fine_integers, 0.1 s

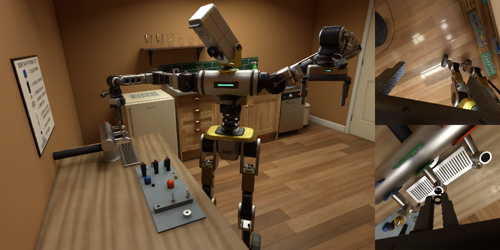R 146 -610 243, 0 0 -100, -96 -28 0, 14. L 330 374 423, 0 0 -100, 0 -100 0, 110. Base. Camera 1220 206 641, -88 -33 -34, -33 94 -5
14562,-61023,24261,25113,-18816,-25,1444,33038,37377,42291,31410,12,4,11000,0,0,0

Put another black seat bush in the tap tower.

14559,-61037,22405,25114,-18823,-13,975,33065,37363,42279,31412,12,3,11000,1,3,4
